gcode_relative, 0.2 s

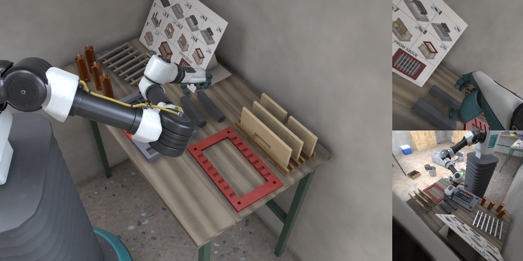R 356 -585 121, 9 -20 -98, 43 -88 22, 51, tips 15 13 125, 24 78 125, 6 80 125, -10 40 66, -22 39 59. Base. Camera -652 -466 1071, 65 -8 -76, -11 -99 0

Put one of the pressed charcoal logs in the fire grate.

G91 G1 X6.9 Y-32.8 Z-19.9 A-2.5 B-1.3 C-1.4 S44.5
M100 (thumb) 0.1 -0.5 0.1
M100 (index) 0.0 0.2 -0.2
M100 (middle) 0.0 -0.4 0.0
